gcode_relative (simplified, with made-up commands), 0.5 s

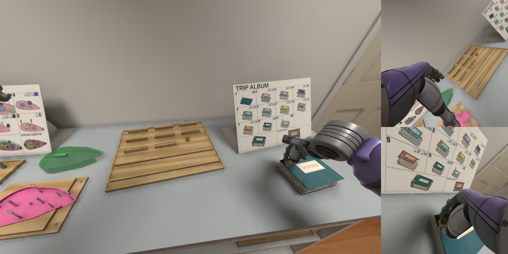R 558 -290 62, 0 0 -100, 93 -36 0, 14, tips 15 33 124, 24 62 125, 5 62 125, -10 43 56. L 290 380 362, 0 0 -100, -100 0 0, 96, tips 15 12 123, 21 -106 124, 4 -106 125, -13 -107 122. Base. Head 9 36. Camera 188 15 453, 79 13 -59, 16 -99 0

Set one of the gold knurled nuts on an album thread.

T1 G91 G1 X-0.4 Y0.2 Z-0.1 A0.2 B0.3 C37.6 S21.6
T1 M100 (thumb) -0.3 -5.9 0.9
T1 M100 (index) 0.8 5.0 0.7
T1 M100 (middle) -0.1 5.4 1.1
